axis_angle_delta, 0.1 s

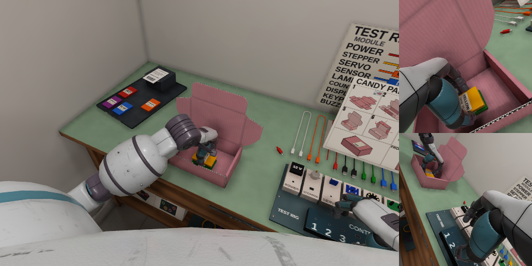R 599 -90 965, 17 13 -98, 58 79 21, 60, tips 21 18 153, 30 98 155, 5 98 154. L 604 385 846, 0 0 -100, -97 -25 0, 49, tips 21 -21 153, 30 -90 155, 5 -91 154. Base. Camera 167 28 1558, 51 46 -72, 68 -74 1

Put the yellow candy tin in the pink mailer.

right position: 0.0 0.0 0.0; gripper: 6.0; thumb: 0.0 0.0 0.0; index: 0.0 0.0 0.0; middle: 0.0 -0.1 0.0
left position: 0.0 0.0 -1.1; rotation: 0.27 -0.96 0.01 0.1; gripper: 3.4; thumb: 0.2 -1.7 -0.3; index: 0.0 1.3 -0.2; middle: 0.0 0.4 -0.1
